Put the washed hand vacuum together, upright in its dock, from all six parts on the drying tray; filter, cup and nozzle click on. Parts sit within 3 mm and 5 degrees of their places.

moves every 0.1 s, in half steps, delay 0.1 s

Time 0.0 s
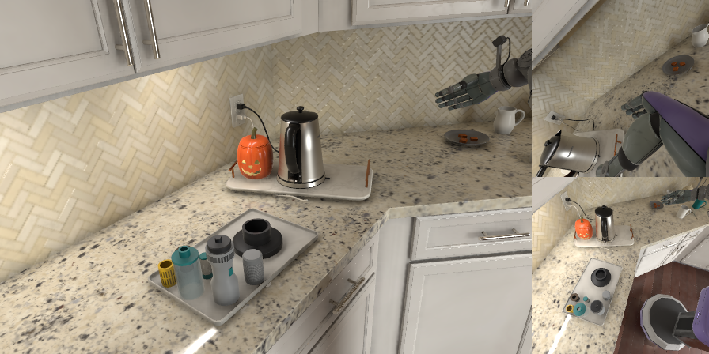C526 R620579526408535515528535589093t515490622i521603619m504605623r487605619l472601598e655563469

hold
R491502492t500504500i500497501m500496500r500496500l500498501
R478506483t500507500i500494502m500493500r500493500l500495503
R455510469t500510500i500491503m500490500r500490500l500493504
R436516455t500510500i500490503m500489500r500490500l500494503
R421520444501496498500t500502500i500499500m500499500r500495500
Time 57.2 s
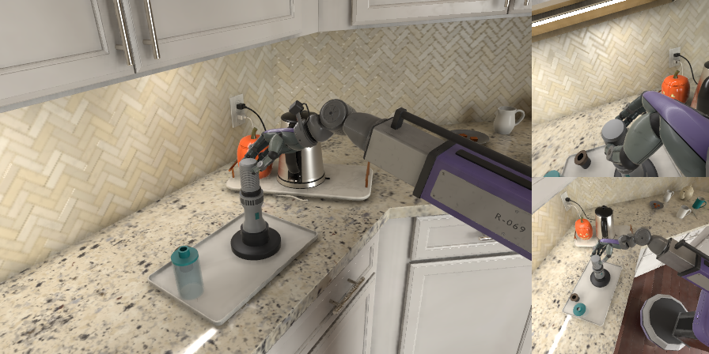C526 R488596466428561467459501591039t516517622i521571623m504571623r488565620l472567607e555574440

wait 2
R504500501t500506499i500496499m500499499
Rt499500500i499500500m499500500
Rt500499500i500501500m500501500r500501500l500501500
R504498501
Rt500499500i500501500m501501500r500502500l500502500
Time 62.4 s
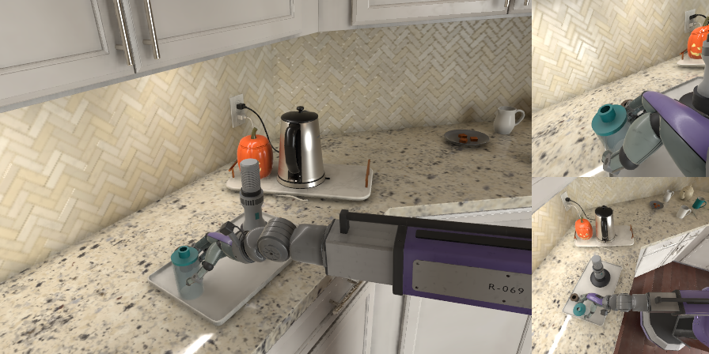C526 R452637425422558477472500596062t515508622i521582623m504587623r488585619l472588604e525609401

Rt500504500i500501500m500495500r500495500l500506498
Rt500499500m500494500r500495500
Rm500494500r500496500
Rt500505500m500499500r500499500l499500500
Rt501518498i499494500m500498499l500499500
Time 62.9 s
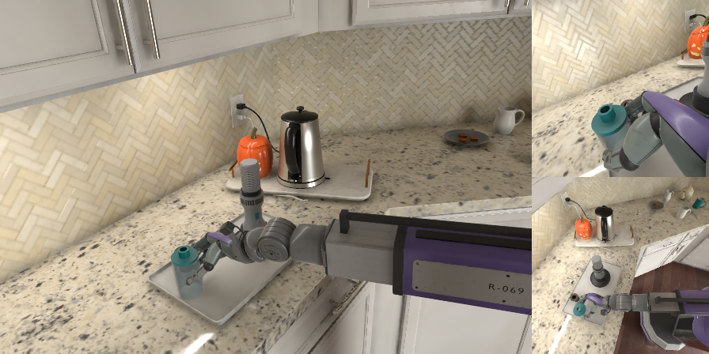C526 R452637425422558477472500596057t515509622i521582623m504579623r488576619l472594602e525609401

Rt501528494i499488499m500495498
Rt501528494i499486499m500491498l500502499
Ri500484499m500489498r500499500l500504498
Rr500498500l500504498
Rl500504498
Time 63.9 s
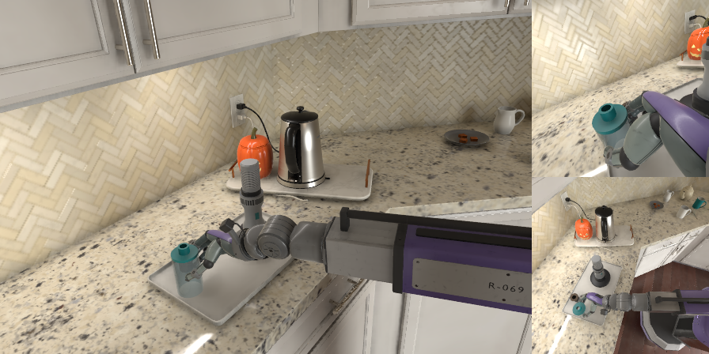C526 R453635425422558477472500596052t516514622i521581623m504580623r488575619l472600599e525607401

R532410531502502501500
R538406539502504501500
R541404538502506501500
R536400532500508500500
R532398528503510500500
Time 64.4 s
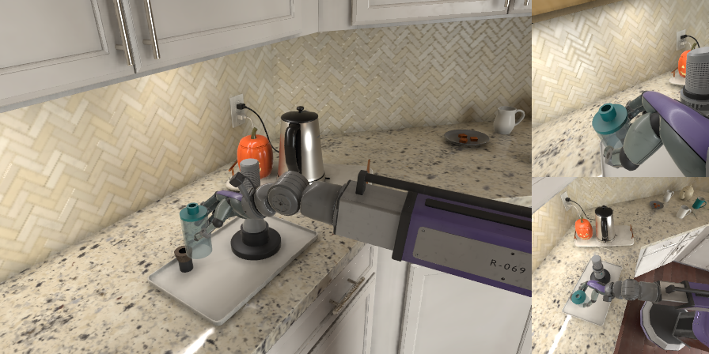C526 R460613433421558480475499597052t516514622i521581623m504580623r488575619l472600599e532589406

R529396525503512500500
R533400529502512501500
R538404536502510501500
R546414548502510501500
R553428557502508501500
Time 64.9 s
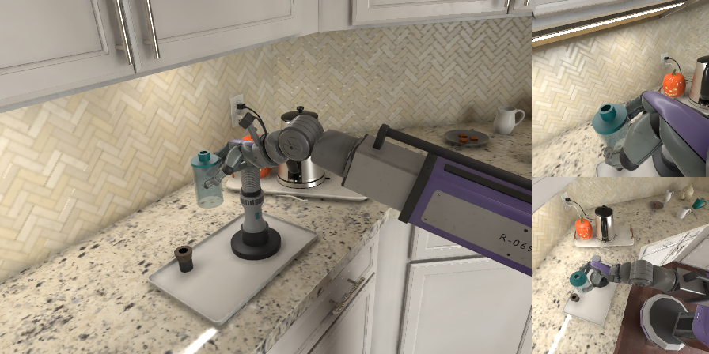C526 R469587441420558488484498599052t516514622i521581623m504580623r488575619l472600599e537568409

R558446567500506500500t500527493r500496499
R560466571500504500500
R555482564
R547496555
R535502542
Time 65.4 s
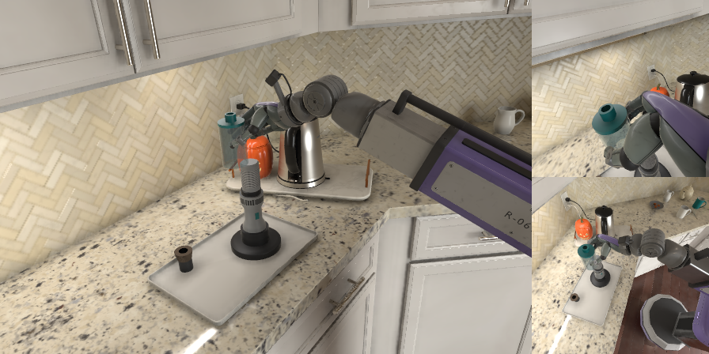C526 R483575458419559492489498599052t515514622i521580623m504580623r487575619l472600599e547558421

R524506527
R515506513
R509504505
R506500502500502500500
hold
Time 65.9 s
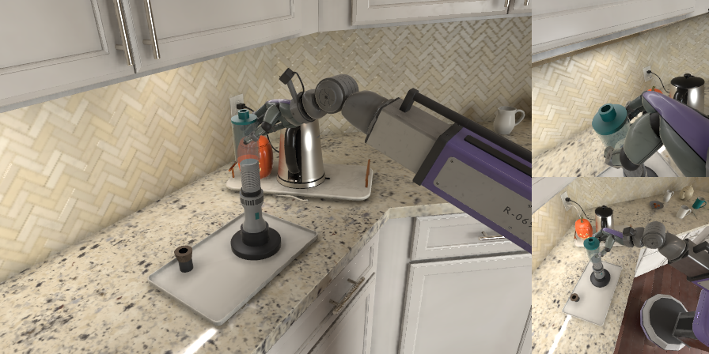C526 R488576465419558492489498599052t515514622i521580623m504580623r487575619l472600599e552559426

R503496500
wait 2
R503498500
hold
R503504500
R503516500497500500500
R502532501
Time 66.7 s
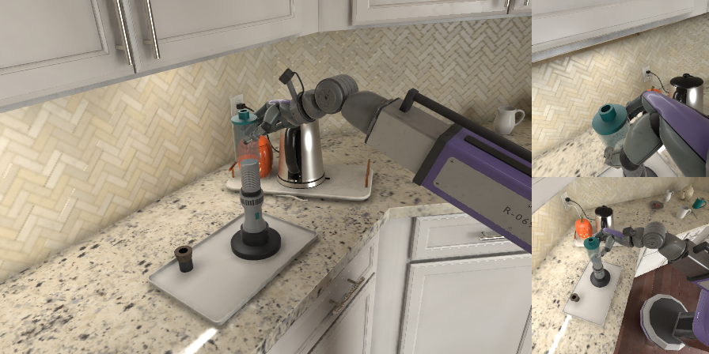C526 R488577465419559493490498599052t515514622i521580623m504580623r487575619l472600599e552560426

R503548503497500500500
R504558501
R504560498
R503552500
R503536500
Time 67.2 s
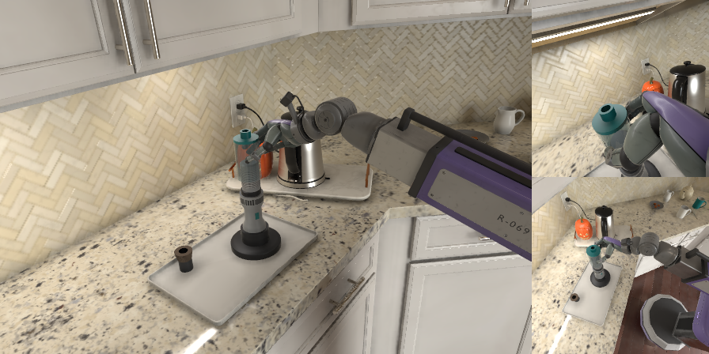C526 R488589465419558492489500599052t515514622i521580623m504580623r487575619l472600599e552570426

R504518501500496500500
R503508500500490500500
R503504503500486500500
R503502503500482500500
R503502503500482500500
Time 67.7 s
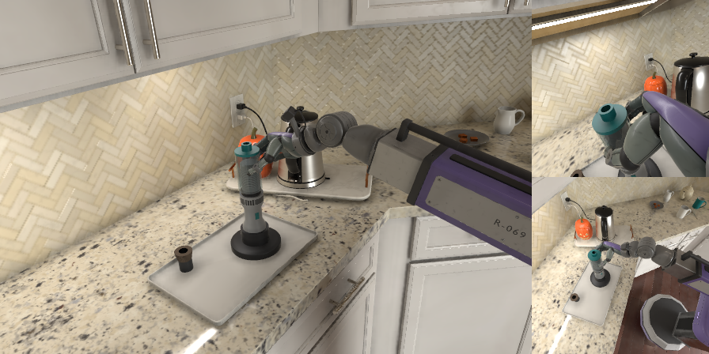C526 R488596465420558487483500599052t515514622i521580623m504580623r487575619l472600599e553575428

R503504503500484500500
R502504501500490500500
hold
R503498500500498500500
hold
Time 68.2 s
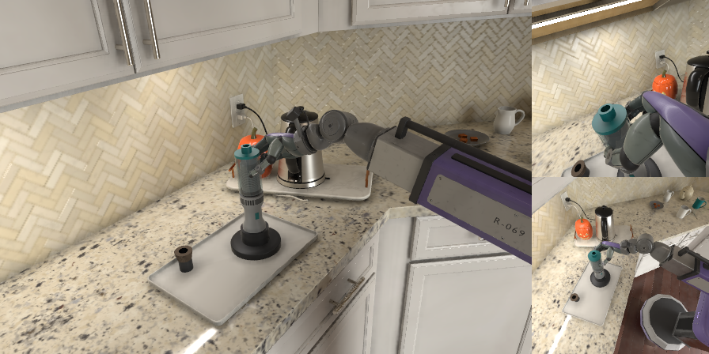C526 R488597465422558478473500596052t515514622i521580623m504580623r487575619l472600599e554576433

hold
hold
R503504500t502534490i499482498m501488498
R503510500t502535489i499481497
R503514500t502536488i499480497m500487497
R503516500
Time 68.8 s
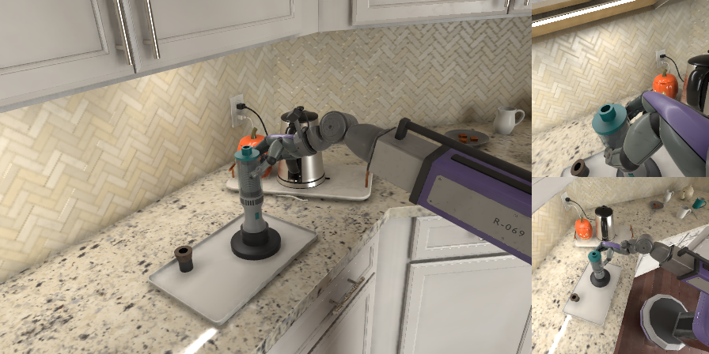C526 R488598465422559478472500596051t515514622i521580623m504580623r487575619l472600599e554577433

R503522500
R500526500
R498524499t500535489r500496500
R497518500
R497508500
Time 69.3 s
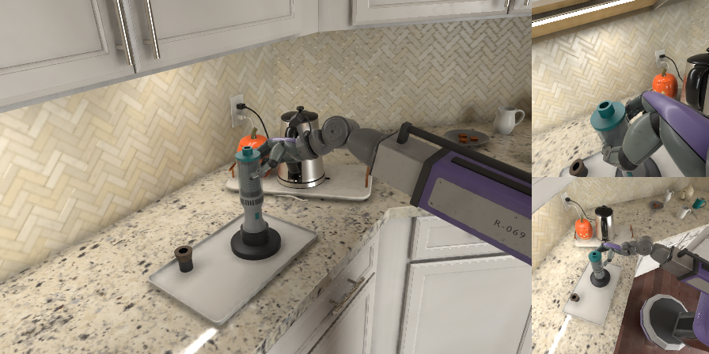C526 R488599465421558478472498596051t520515622i522581623m505580623r487574619l472600599e555579433

R497494500
R497484500
R500478500
R503480500t502535489i500480498r501495499
hold
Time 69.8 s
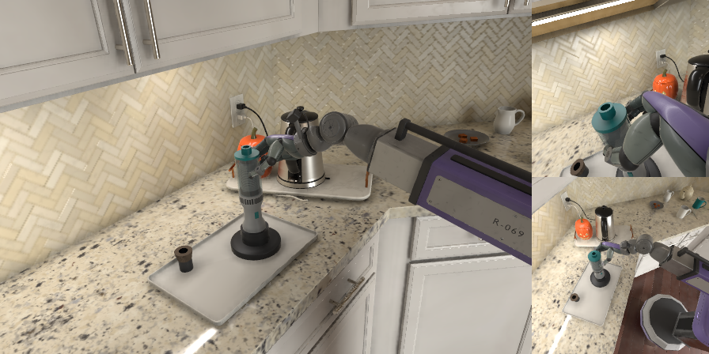C526 R488597465422559478472499596051t517515622i521581623m503580623r487575619l472600599e555576433

hold
hold
Rt503536489
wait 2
R503500500
R503506500
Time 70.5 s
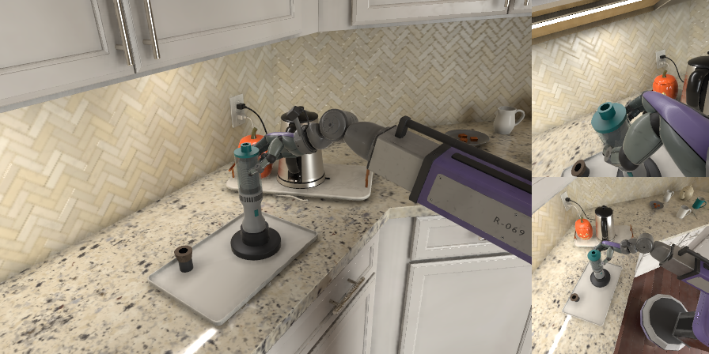C526 R488597465422559478472500596051t518515622i521581623m503580623r487574619l472600599e555576433

R503508500
R506506500t504536488i499480498
R506498500
hold
R503496500
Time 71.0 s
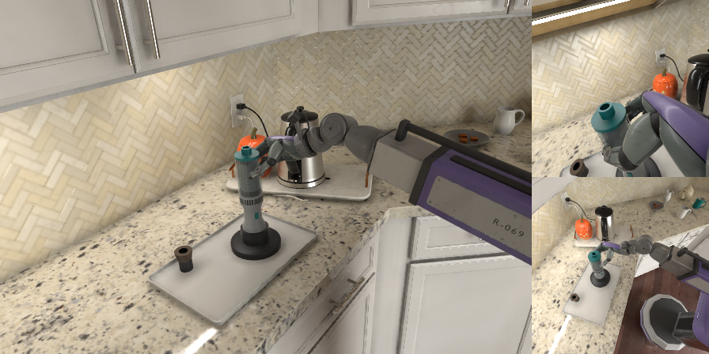C526 R488599465422559478472499596051t519515622i521581623m503580623r487574619l472600599e555577433

hold
R504498498t502528493i499485499m501491499r500497500l500498501
Rt501510499i500495500m500497500r500499500l500500501
Rt500499500i500501500m500501500r500501500
R504498501
Ri500501500m500501500r500501500l500502499
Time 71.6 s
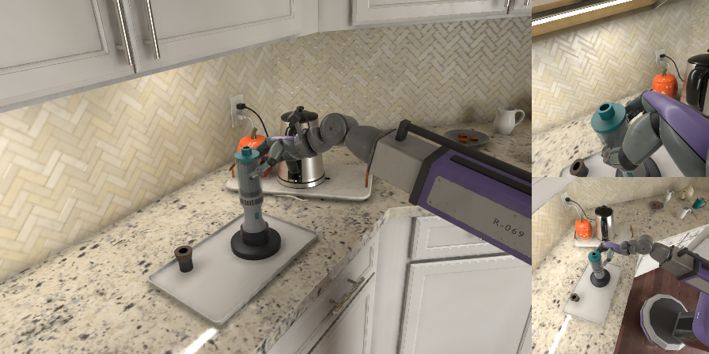C526 R488599465422559478472499596055t519512622i521582623m503581623r487575619l471600599e555578433

R504496501t500501500i500501500m500501500r500502500l500501499
R507496501t500498500i500503500m500503500r500503500
R521490503t499494500i500506500m500507500r500509500
R536482505t498490499i500509499m500509500r500515500
R552464501t497492499r501514500l501499501
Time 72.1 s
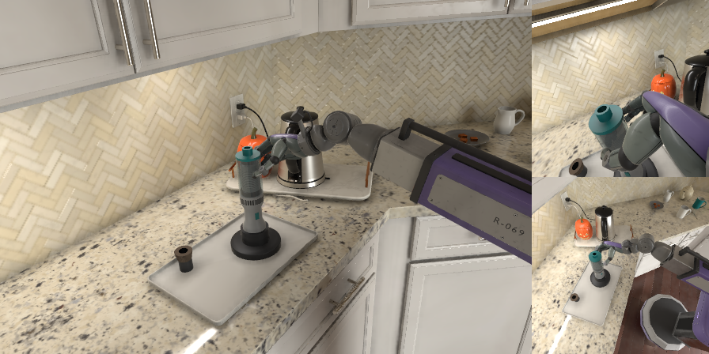C526 R491597466422559478472500596064t518508622i521587623m503586623r487581619l471601598e556577434

R562450490t498497500i500503500m501504500
R555440468500502500500l501500500
R539440449500504500500l500501499
R514450432500504500500
R491464420500506500500
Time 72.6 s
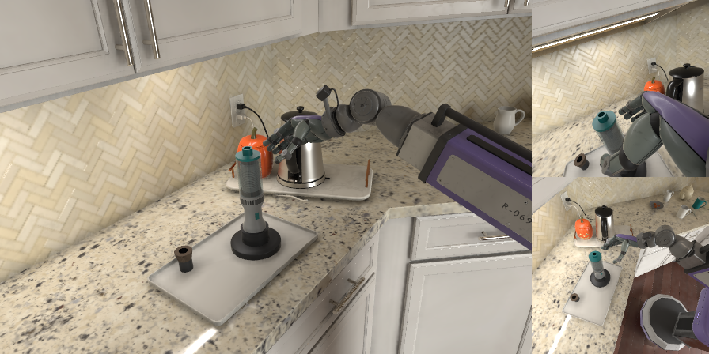C526 R503584459422559480474499597074t515503622i521592622m504592623r488593619l472601599e567568427

R466488417500508500500
R450510421500508500500
R436532436500508500500
R429548451500508500500
R427560468500506500500
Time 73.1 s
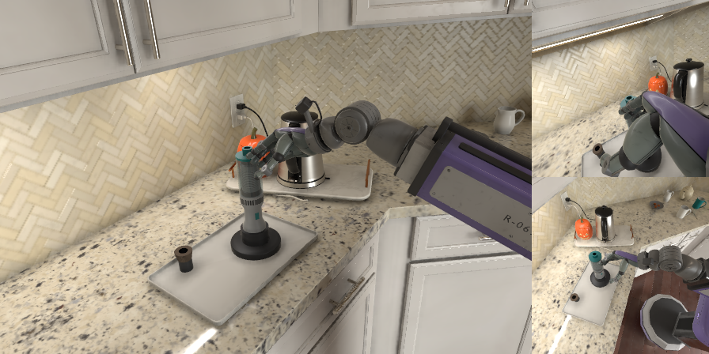C526 R491586440421559486482499598074t515503622i521592622m504592623r488593619l472601599e559567408

R426568481499506502500
R430572495499506502500
R434574506500504500500
R434576517500504500500
R435576525l500499501
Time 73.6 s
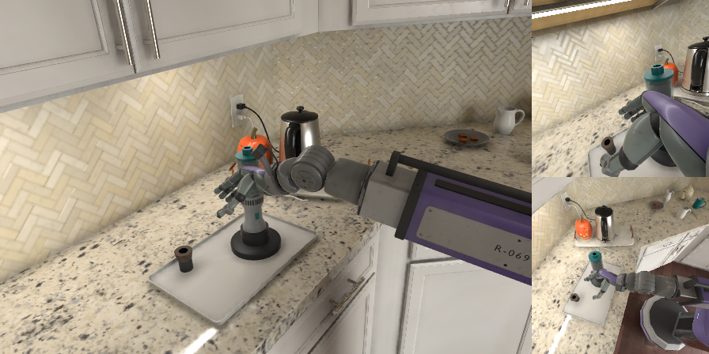C526 R471605437420559489486499599074t515503622i521592622m504592623r488593619l472601599e541581404

R441570528500502500500
R450562530l500498501
R461552529l500498501
R469542526l500498501
R480528517l500498501
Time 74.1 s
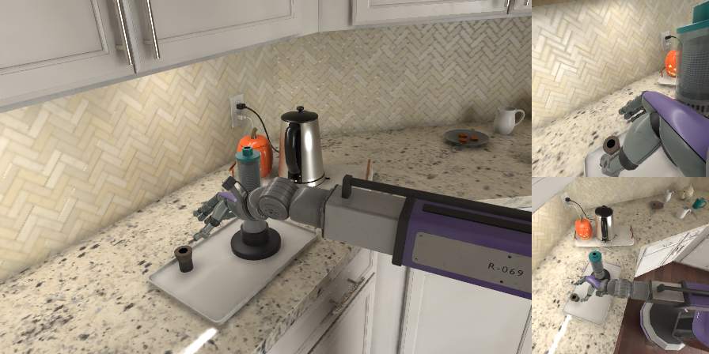C526 R457622444420559490487500599074t515503622i521592622m504592623r488593619l472599600e526596410

R488518511
R496506505l500498501
R500500503l500498501
Rl500498501
Rl500498501
Rl500498501
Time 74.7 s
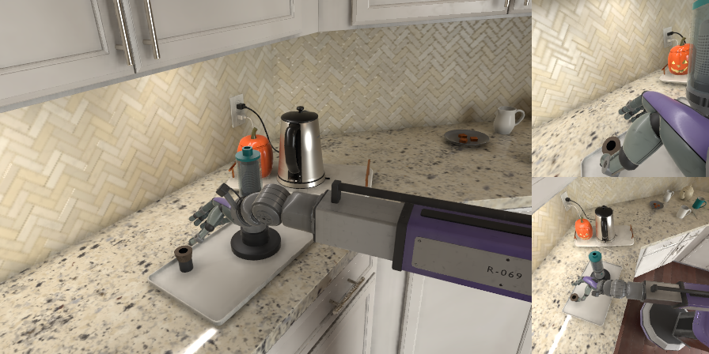C526 R454626446420559490488500599074t516503622i521592622m504592623r488593619l472595602e522600412

Rl500498501
Rl500498501
hold
R501500498t499501500i500498501m500499500r500498500l500501500
R496514499500502500500t499504500i500495501m500496500r500495500l500498501
R489530498498504499500r500495500l500496502
R483546495498510499500t500504500i500496501m500496500r500496500
R480556493500514500500t500503500m500497500l500496501
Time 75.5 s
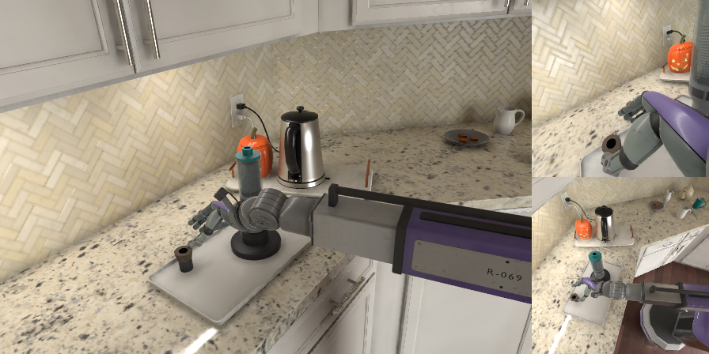C526 R452629446420559491489500599068t515506622i521588623m504589623r488589619l472591603e521602412

R478552494500512500500
R480542496501508498500t501509499i499496500m500497499r500499500
R486528498t500499500i500502500m500499500l500503499
R490516499t500501500i500501500m500499500l500501500
R497506500t500497500m500501500l500499501
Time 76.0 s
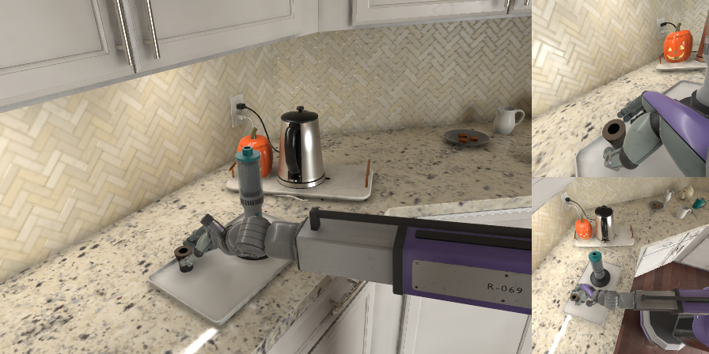C526 R447642445420560498497500600057t515513622i521584623m504585623r488586619l472588604e513612408

Rt500499500l500498501
hold
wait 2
Rt500503500m500497500r500496500l500497501
Rt500505500i500498500m500495500r500495500l500496501
Rr500495500l500495501
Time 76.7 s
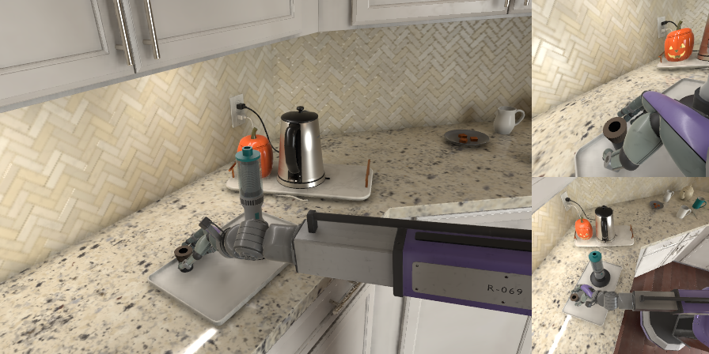C526 R446643445420560498497500600059t515511622i521586623m504584623r488584619l472586605e512613408

Rm500495500r500495500
Ri500498500m500495500r500495500
Rt500501500i500498500m500495500r500495500
Rt500502500i500498500m500495500r500495500l501497501
Rt500503500i500498500m500495500r500495500l501494501
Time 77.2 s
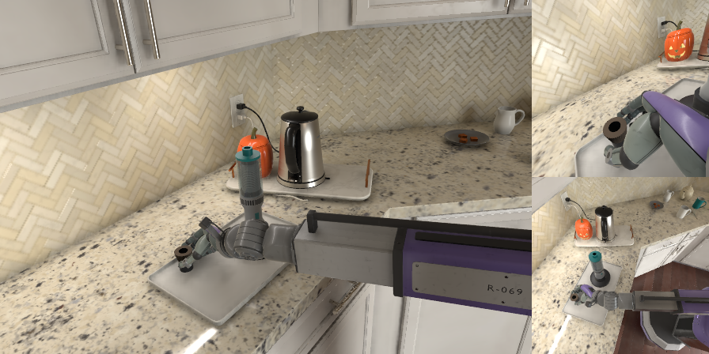C526 R446643445420560498497500600049t515515622i521582623m505576623r488577619l472581606e512613408

Rm499495500r500495500l500491501
Rt500503500i500498500m499495500r500495500l500498500
Rt500503500m500495500r500495500l500498500
Rt500504500m500495500r500495500l500496501
Rt499505500i500499500m500495500r500495500l500492501
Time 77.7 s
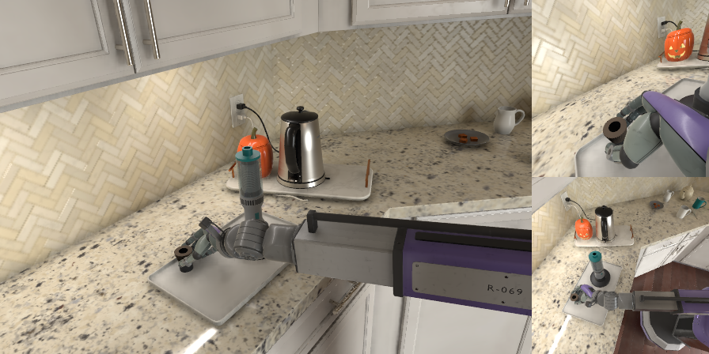C526 R446643445420560498497500600040t516519622i521580623m504569623r488569619l472575607e512613408

Rt499505500i500499500m500495500r500495500l500492500
Rt500501500m501500500r500495500l500498500
Ri500499500r500495500l500500499
Rt500500499i500498499m500500499r500495500l500498500
Ri500498500r500495500l500495500
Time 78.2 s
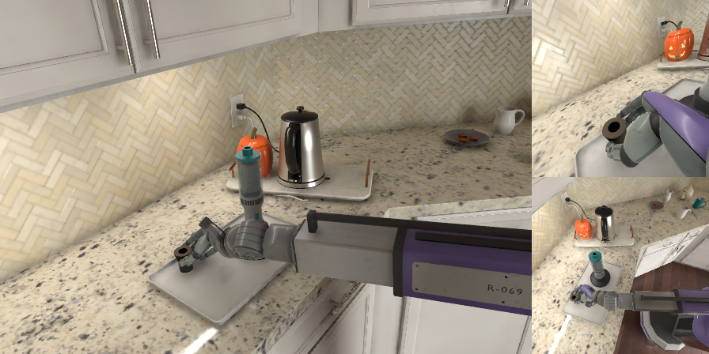C526 R446643445420560498497500600037t515521623i521579623m504568623r488562619l472568608e512613408

Ri500497500r500495500
Ri500495500r500495500l500495500
Ri500494500r500495500l500495500
Ri500494500r500496500l500495500
Ri500495500l500495499
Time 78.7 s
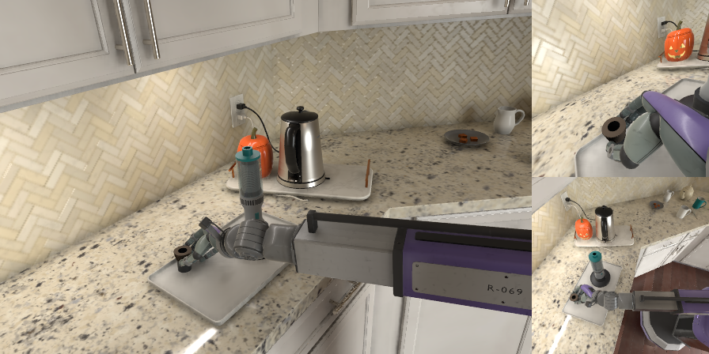C526 R446643445420560498497500600034t515521622i521572623m504567623r488554620l472560608e512613408

Ri500494500l500494499
Rt500504500i500498500r500507500l500503500
Rt501509499i500497500m500499500r500511500l501509501
Rt501512498i500497499m500498500
Rt501512498i500493499m500496500r500504500
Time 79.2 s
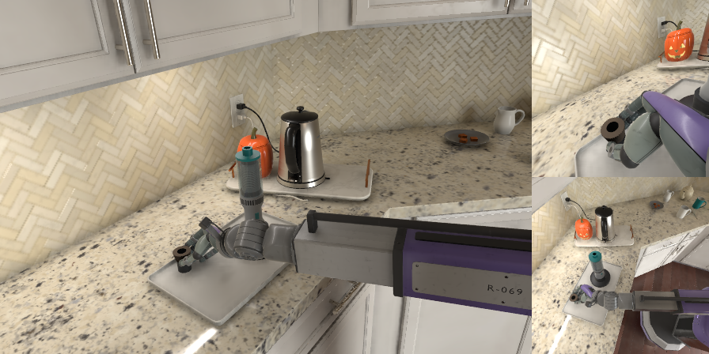C526 R446643445420560498497500600031t515522622i521570624m504566623r488560620l472562608e512613408

Ri500491498m500496499r500499500l500499500
Rt501511498i499490499m500495499
Rm500496499
Rt502513497
hold
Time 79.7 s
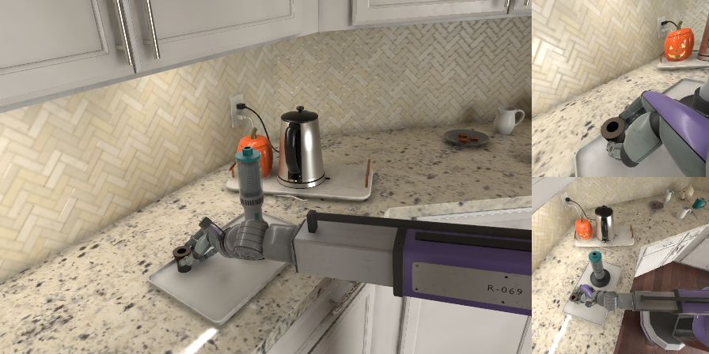C526 R446643445420560498497500600030t515522622i521569624m504565623r488561620l473562608e512613408

R503488500t502514496
R503470500
R507446501t502515496i500491498
R516422503
R523406504
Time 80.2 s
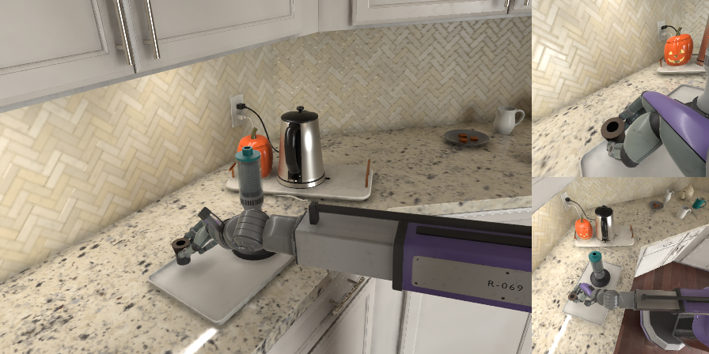C526 R447635445420560498497500600029t515523622i521569623m504565623r488561620l473562608e513609408

R524398503
R521394503t502516496i500490498m500496498
R517392502
R514394505501500498500
R516392506
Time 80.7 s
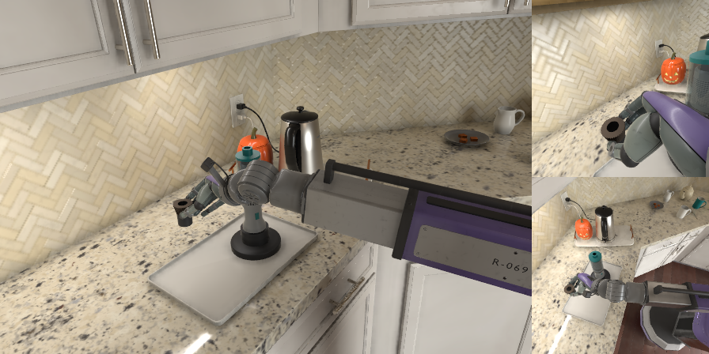C526 R451611446420560498497500600029t515523622i521569623m504565623r488561620l473562608e517587409

R522394511
R531398516500502500500
R542404521
R556412528501500498500
R569426537
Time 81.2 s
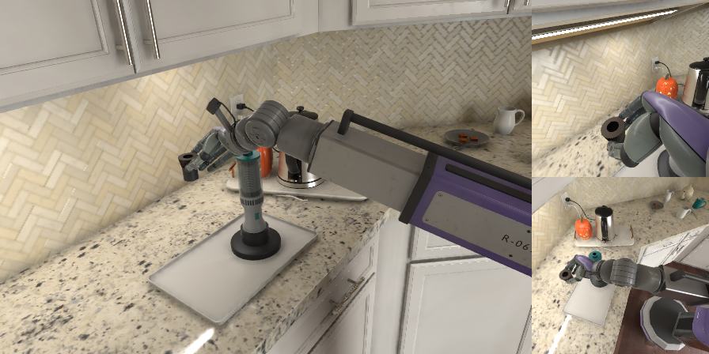C526 R459582450421561499498500600029t515523622i521569623m504565623r488561620l473562608e522564411

R578440542
R584460544
R583478541
R576490538
R563500531
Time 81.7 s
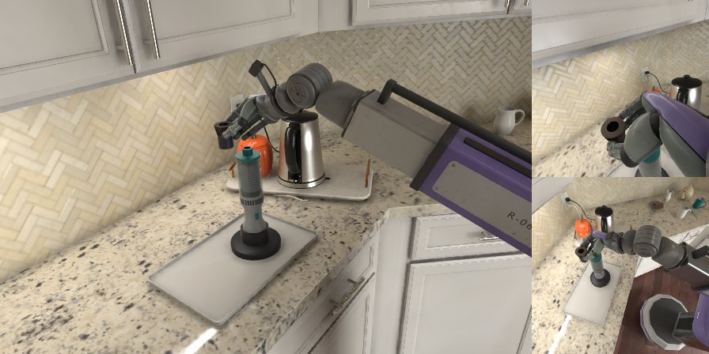C526 R480571460421562499498499600029t515523622i521569623m504565623r488561620l473562608e539553420

R545508524
R531510516
R519506509
R510502504500502500500
hold
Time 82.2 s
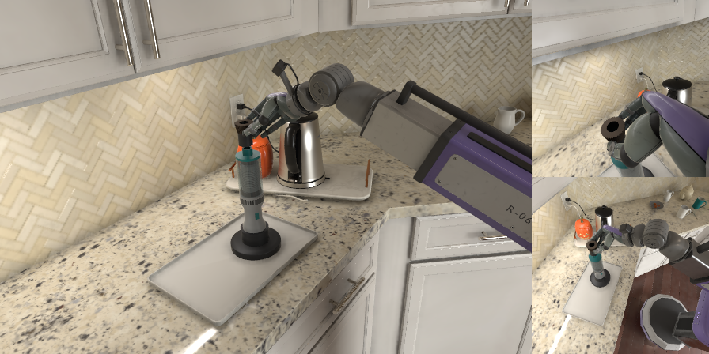C526 R488573465421562499498499600029t515523622i521569623m504565623r488561620l473562608e549555424

hold
hold
Rt503517496i499490498
hold
hold
R504504498
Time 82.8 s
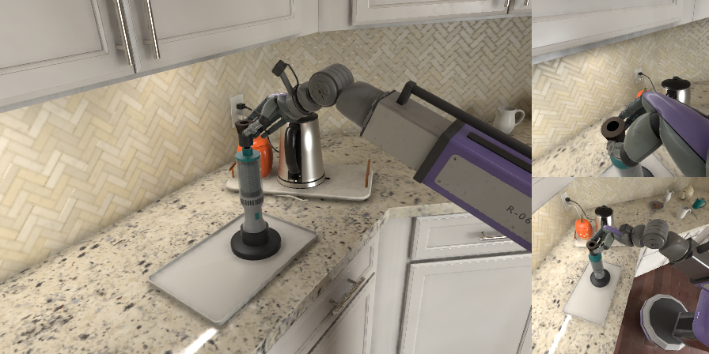C526 R488573465421562500499499600029t516524622i521569623m504565623r488561620l473562608e549555423

R506510500497498500500
R504512501497492500500
R503506503500484500500
R502502504500478500500
R503502505500474500500
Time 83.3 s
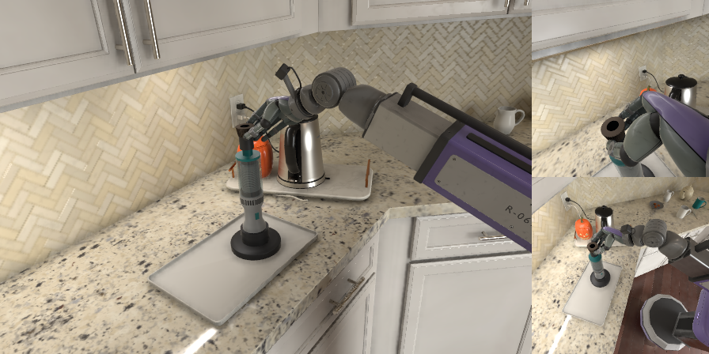C526 R488575465422562493491500600029t516524622i521570623m504565623r488561620l473562608e550557426

R503504505500472500500t500516495m501496499
R502504504500472500500
R500504506500474500500
R502502504500478500500
hold
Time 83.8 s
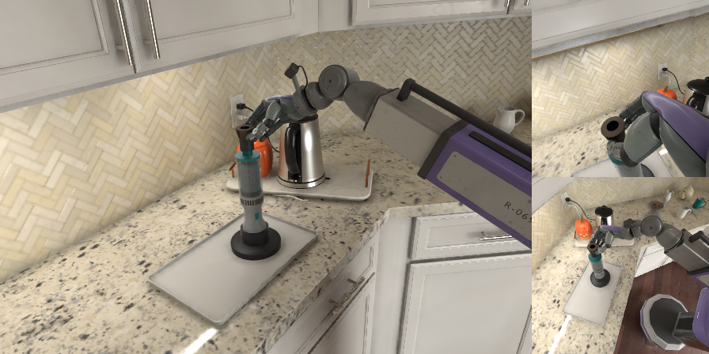C526 R488576466426562475468500595029t515524622i521569623m504565623r488561620l473562608e553557435

hold
R503500500
hold
hold
R503504500t501519494i500487497m500494498
